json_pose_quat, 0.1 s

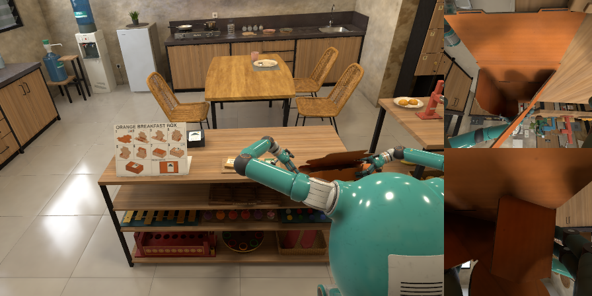R 534 -91 847, -4 93 -38, -100 -7 -6, 108, tips 0 -76 144, 12 49 147, -12 47 147. L 537 211 861, 0 -71 -70, 100 1 -1, 126, tips 0 97 130, 12 -96 133, -12 -96 132. Base. Camera -726 520 1813, 84 6 -54, 3 -100 -6
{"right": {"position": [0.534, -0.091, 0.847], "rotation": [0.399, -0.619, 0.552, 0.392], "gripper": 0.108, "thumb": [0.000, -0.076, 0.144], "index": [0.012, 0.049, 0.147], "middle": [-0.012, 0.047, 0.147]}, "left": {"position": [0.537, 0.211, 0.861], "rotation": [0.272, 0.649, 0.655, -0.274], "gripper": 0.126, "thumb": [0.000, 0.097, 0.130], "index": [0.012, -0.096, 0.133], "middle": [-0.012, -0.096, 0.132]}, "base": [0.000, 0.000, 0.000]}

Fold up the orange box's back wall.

{"right": {"position": [0.537, -0.090, 0.846], "rotation": [0.399, -0.619, 0.551, 0.391], "gripper": 0.110, "thumb": [0.000, -0.078, 0.144], "index": [0.012, 0.051, 0.147], "middle": [-0.012, 0.049, 0.147]}, "left": {"position": [0.538, 0.212, 0.860], "middle": [-0.012, -0.096, 0.133]}}
